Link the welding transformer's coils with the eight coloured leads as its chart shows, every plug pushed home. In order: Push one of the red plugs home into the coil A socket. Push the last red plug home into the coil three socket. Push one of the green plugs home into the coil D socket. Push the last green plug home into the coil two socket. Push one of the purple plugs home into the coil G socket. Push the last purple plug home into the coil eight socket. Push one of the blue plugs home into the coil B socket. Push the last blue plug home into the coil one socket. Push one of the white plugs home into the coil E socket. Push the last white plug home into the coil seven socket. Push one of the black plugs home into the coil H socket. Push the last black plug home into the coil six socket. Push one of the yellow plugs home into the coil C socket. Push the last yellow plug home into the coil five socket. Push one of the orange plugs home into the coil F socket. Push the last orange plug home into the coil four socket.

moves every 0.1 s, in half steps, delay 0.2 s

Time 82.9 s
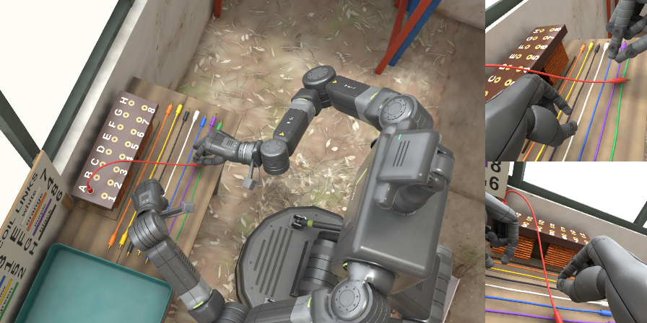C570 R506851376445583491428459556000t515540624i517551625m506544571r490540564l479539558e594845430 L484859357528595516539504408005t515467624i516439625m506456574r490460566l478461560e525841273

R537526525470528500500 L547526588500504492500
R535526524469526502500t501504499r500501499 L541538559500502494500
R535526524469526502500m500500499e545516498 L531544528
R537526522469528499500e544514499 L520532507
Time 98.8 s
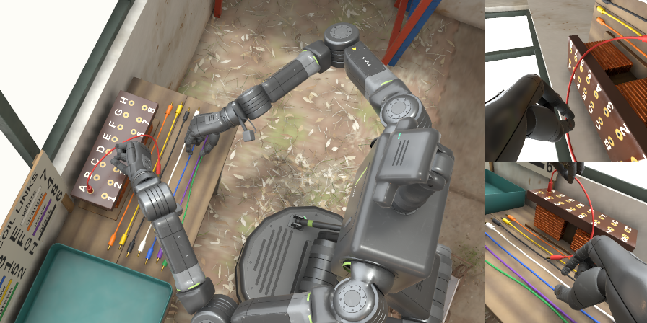C570 R503860385481591463403478496008t515530624i515563625m506544574r490540566l479539559e598818451 L453834368424560524470500405000t513460624i518450625m506456567r490458560l479459554e516828270

R481490497513462498500 L503498497i500502499
R481492497513462498500
R481490497511462499500 Lt502496498
R484490497511464499500
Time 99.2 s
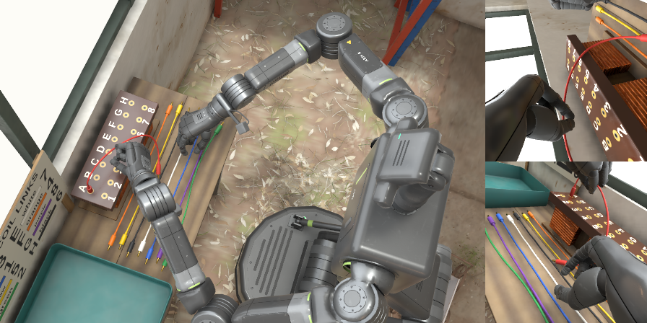C570 R499858385492594467407481469008t515530624i515563625m506544574r490540566l479539559e590810451 L453834368423560524470500405000t513460624i517450625m506456567r490458560l479459555e517828270

R484490497511466499500
R489494498508472500500 Li501502500
R491494498506480500500
R496496499503490500500
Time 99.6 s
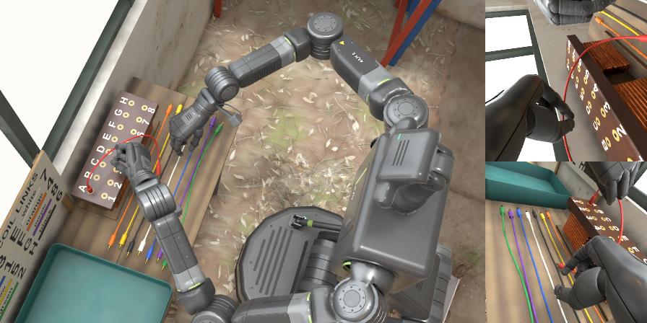C570 R496857385500596473417485447008t515530624i515563625m506544574r490540566l479539559e583809448 L453834368423560524470500405000t513460624i517450625m506456567r490458560l479459555e517828270

R500496497503496500500 Li500502499
hold
Lm500500501
Rt500501500i500499500
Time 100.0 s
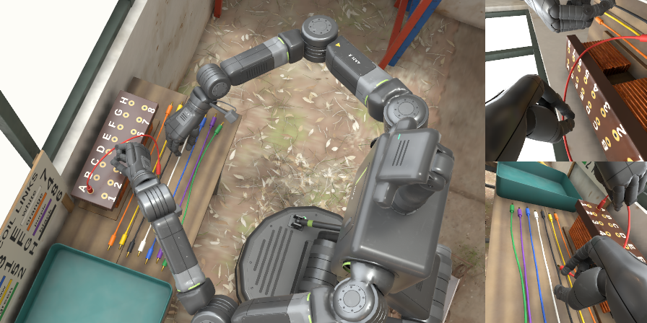C570 R495857385502597475421486441008t515530624i515563625m506544574r490540566l479539559e581809447 L453834368423560524470500405000t513460624i518450625m506456567r490458560l479459555e517828270

R504498501497506500500t500505500i500495500
R510498504496514502500
R517500508493524502500t500505500i501495500e532494521
R525500509490532502500t500504500i501494500e540492525
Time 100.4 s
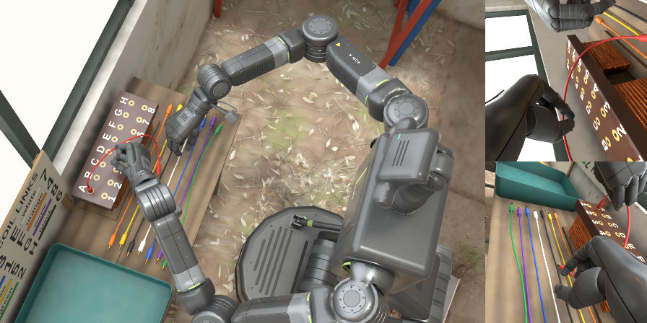C570 R495857385500597474418485444002t515534624i516559626m506543574r490540566l479539559e583809448 L453834368424560524470500405000t513460623i518449625m506456568r490458560l479459555e517828270

R529500510487536502500t500504500 L515496498500498494500
R529500510487538502500t500504500i501494500 L536492492499496486500
R529502510487538502500t500504500 L555490490499494477500
R527502508486538501500t500505500 L565492491498492472500
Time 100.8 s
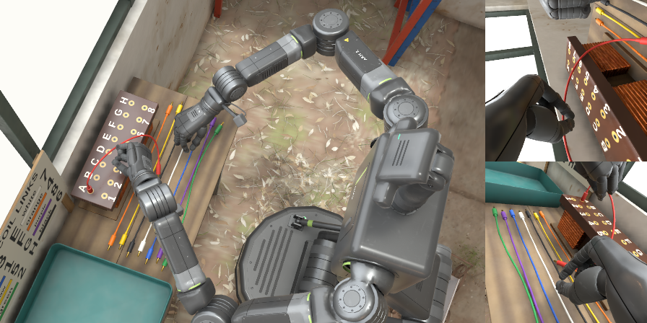C570 R500857387492594468408481466000t515539624i517553626m506543574r490540566l479539559e591808452 L456834367426563523471501404000t513460623i518449625m506456568r490458560l479459555e517828269

R527500508486538501500t500505498i500495498m500500499r500500499 L562498497497490468500
R527500508487538502500t501509497i501489497m500500497r500500497l500500498 L555504504495488463500t502497499
R527500508487540502500t501505498i501494498 L544508510496488462500
R527502508487540502500m500500497r500500497l501500497 L536512516498488460500
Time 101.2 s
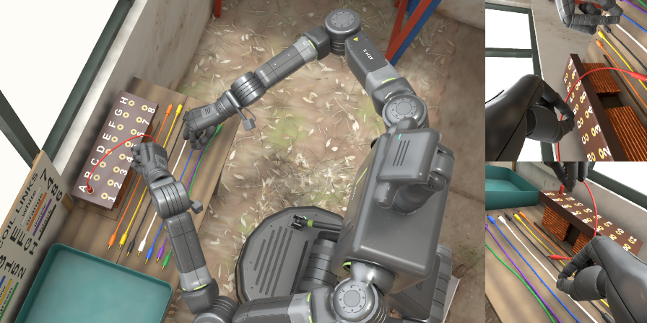C570 R505858389481591463403478495000t515541624i517551625m506544572r490540564l479539558e601813454 L470834367442579516480505402000t513460624i518450625m506456568r490458560l479459555e517829270

R527500508487540502500m500500497r500500497 L531516517498488460500
R527500508489538501500m500500497r500501498l500501498e534528495 L528518517496488462500
R527500508489538501500t500504498e529526494 L525520517496488462500
R526500507487538502500e526526491 L524520519498490460500
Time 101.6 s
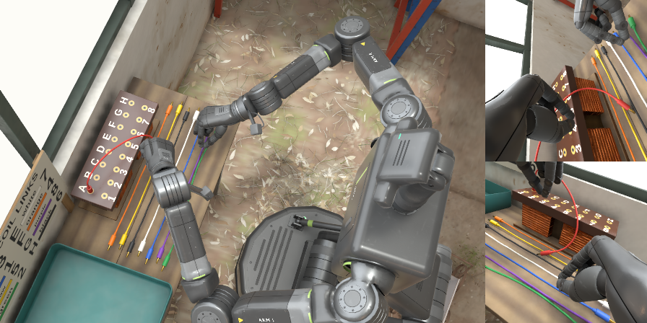C570 R510858391470587462405478523000t515541624i517552626m506544569r491541561l479540556e609820454 L476839370463592511489508401000t513460624i518450625m506456568r490458560l479459555e517828277

R527502506487538502500 L522522517498488460500
R527502506487538502500i501496499r499500499 L521522513496488462500
R527502506487538502500t501504499 L521522513498488463500
R527500506487538502500 L519524512498488463500
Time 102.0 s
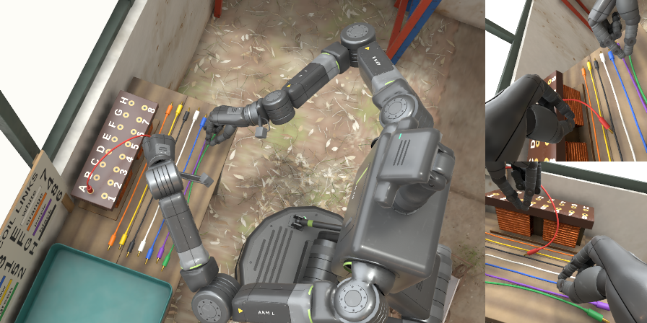C570 R514858393460584463413479546000t515540624i517551626m506544568r490541561l479540555e614825452 L481843373485599508498507400000t513460624i518450625m506456568r490458560l479459555e517828283

R527500506489538501500 L516524512499488462500
R527500506489538501500 L516526512498488460500
R527500506489538501500 L516526512498488460500
R527500506487538502500e502530480 L518526510498490463500
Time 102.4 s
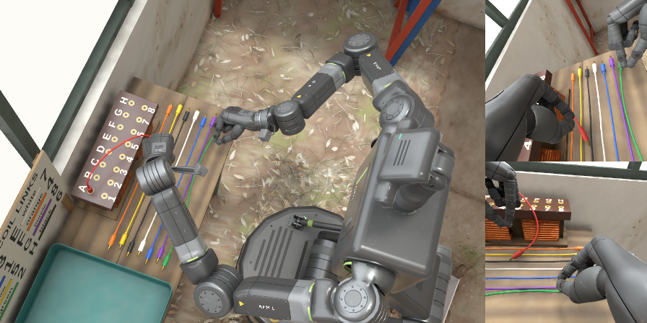C570 R519859395450580467429483568000t515540624i518551626m506544568r490541560l478540555e617832448 L485848376511599506508505400000t513460624i518450625m506456568r490458560l479459555e518829288

R527502506487538502500e497530479 L516526509497490468500
R527502506489538501500 L515528508497492473500
R526502504489538501500 L509530505499494483500
R526500504489538501500 L506532500501496490500i501501500
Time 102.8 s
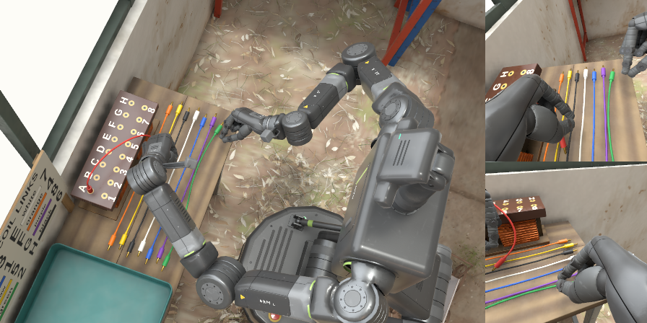C570 R524859397442577475449489585000t515540624i518551626m506544568r490541560l478540555e618838444 L489854378533594506515501401000t513460624i518450625m506456568r490458560l479459555e520830293

R526500504489538501500t500504499i500497499 L503526497t501498499i501500500r500500501
R524500503489536501500 L500512497500500500500t501504500i500494501m500501503r500501503l501501502
R519500503490530502500 Lt501509500i499489501m500501505r500501505l501502503
R516500503493522502500t500504498e495516482 Lt501509501i498488501m500500505r500501505l500502503
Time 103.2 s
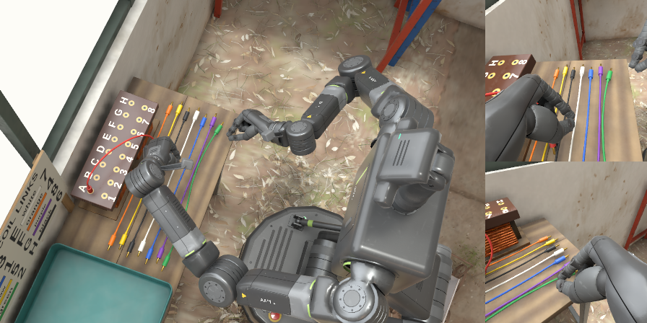C570 R529859398436575484472497596000t515539624i517551625m506544568r490541560l478540555e617845438 L490859379537593506517500401000t513461623i519448625m506456569r490459561l479460555e521832293

R510500501497514500500e494508489 L501498499i498493500r500500502l500500502
Re494502495 Lt500502501r500500501l500500501
R501498499500502500500 Ll500500501
Li499500500l500500501
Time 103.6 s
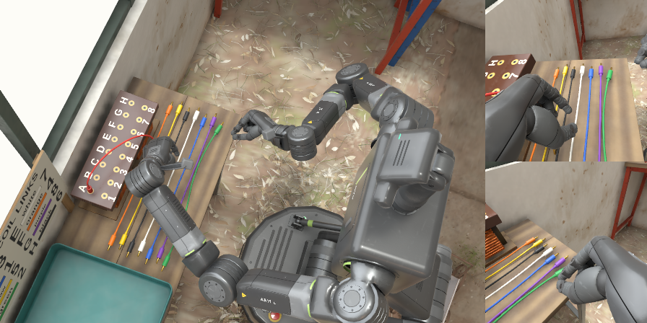C570 R531860399434574489483500599000t515539624i517550625m506543568r490541560l478540555e616847435 L490859379537593506517500401008t514470624i516437626m506456574r490460566l479461559e521832293

Rt500504499 Lt501499500
R498496496501498499500t500503499i500498499 L501496490501498501500t501501500i499498500
R484494494505490497500t500499499i499503500m500500501r500500502l501500501 L498496463502494504500
R468492490509482492500t500493500i499511501m500500504r500499503l501499503 L492494431503488508500t500501500
R453490487515474489500t500491500i498517502m500500506r501498503 L486494402503482511500
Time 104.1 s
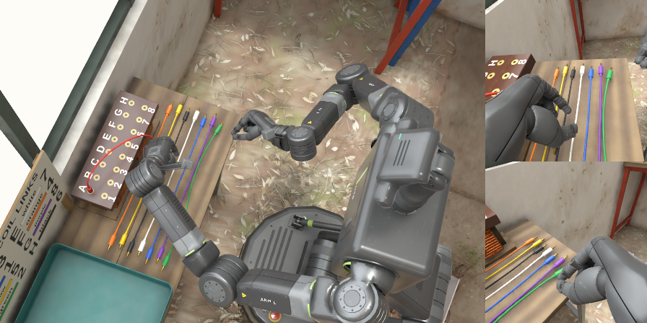C570 R530859399435575488481499598000t514538624i517549625m506543568r490541561l479540555e615847435 L489859377536593507518501402009t515470625i515436626m506456574r490460566l479461559e521833291

R444490485516468488500i499513500r500499503l500499503 L484494386506480514500
R440490483518464486500r500500502 L485494379506480514500
R441490485519464488500e447472511 L485492379506480514500
R440488483519464488500t501500500r500501501e445470510 L486492383505478512500
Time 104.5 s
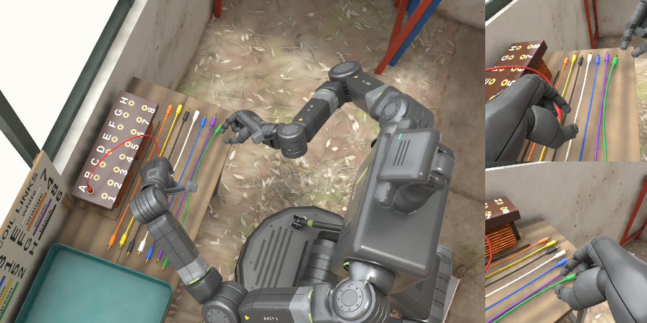C570 R521859397443580485464492593009t514529624i516564626m506543574r490539565l479539559e607844437 L486858359527595514529505404010t515470625i515436626m506456574r490460566l479461559e525840270

R441490485518466486500 L487494392505480512500t500499500
R438490485519464485500t500501500 L489494410503484511500
R440492483518464486500 L492496434502490507500
R440490486519466488500 L497496465502494504500
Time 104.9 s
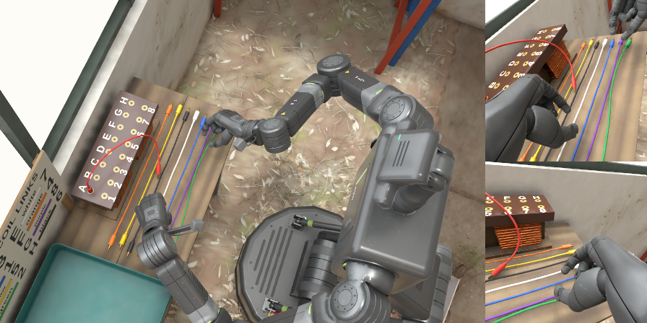C570 R509857393455588483442486580010t515529624i516565626m506544574r490540566l479539559e596839438 L483857337516597520542512410009t515470625i515436626m506456574r490460566l479461559e532843250

R440492486518466486500
R438492485518464486500
R440492483518464486500e447464493
R440492483519464488500e447462490
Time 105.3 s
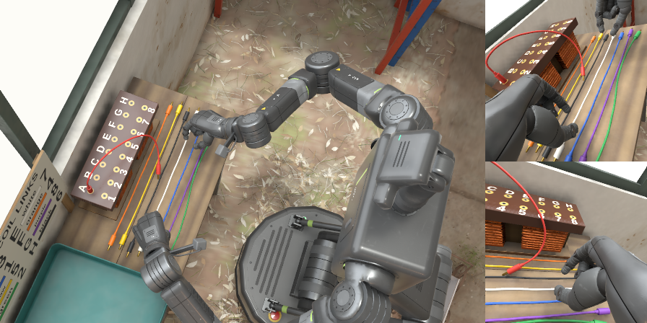C570 R497857391468594485423483562010t515530624i516565626m506544574r490540566l479539559e586833436 L482857331512597522545515412009t515469625i515436626m506456574r490460566l479461559e534843246

R441494482519466488500e447464485
R441504482516468488500e448470477
R446516479515472489500
R462534479509480492500
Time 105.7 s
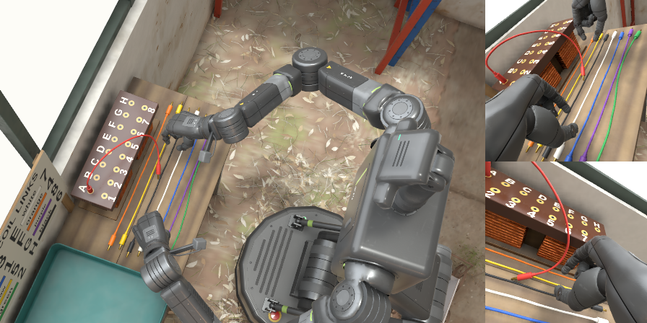C570 R485856387480598491409485539010t515530624i516565626m506544574r490540566l479539559e575826433 L482857331512597522545514412009t515469625i515436626m506456574r490460566l479461559e534843246

R479542481
R494532489
hold
hold
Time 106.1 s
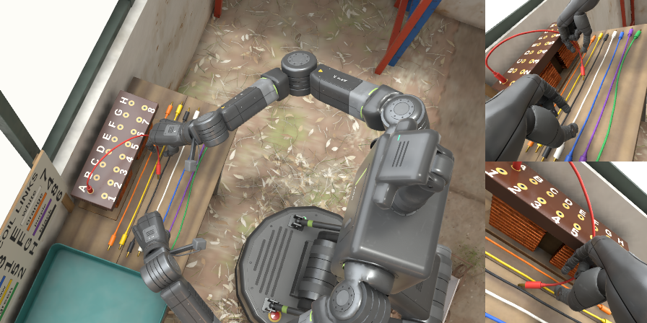C570 R478863384486599495405488528010t515530624i516565626m506544574r490540566l479539559e571827429 L482857331512597522545514412009t515469625i515436626m506456574r490460566l479461559e534843246

hold
hold
R501498501 L501498501
R503498503 L503498503
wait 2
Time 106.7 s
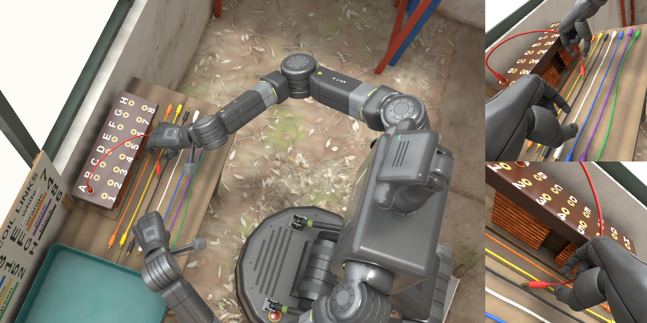C570 R478864383485599495405487528010t515530624i516565626m506544574r490540566l479539559e571827429 L482857331512597522545514412009t515469625i515436626m506456574r490460566l479461559e534843246

R501498501
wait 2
R503500500497496506500
R504506498495490512500
R504514498491484519500
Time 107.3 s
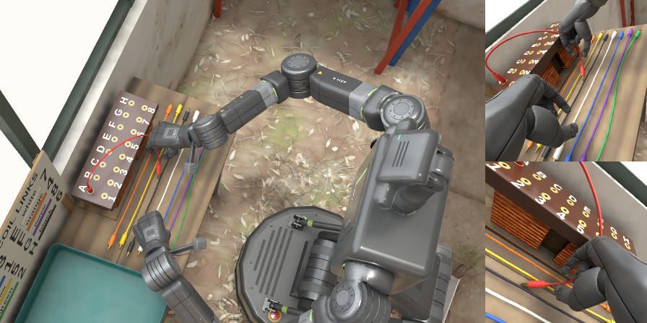C570 R478864384485599495405487528010t515530624i516565626m506544574r490540566l479539559e572827429 L482857331512597522545514412009t515469625i515436626m506456574r490460566l479461559e534843246

R503520497489480525500
R501524496487478526500i499500500
R503522494487476526500t500499501i499499500
R501520499488480522500t501500500i500498499
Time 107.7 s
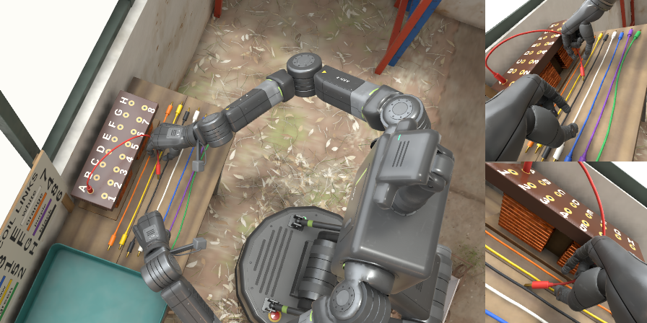C570 R478867383473595486405476518009t515530624i516565626m506544574r490540566l479539559e579832433 L482857331512597522545514412009t515469625i515436626m506456574r490460566l479461559e534843246

R503520500490484518500t501505499i501493498m500500498r500500499l500500499
R501520501492490512500t500503500i500498500m500500499r500500501l501500500
R503522503t500503500i500498500r500501500
R502516504t500505499i500495499m500500498r500501498l500501498
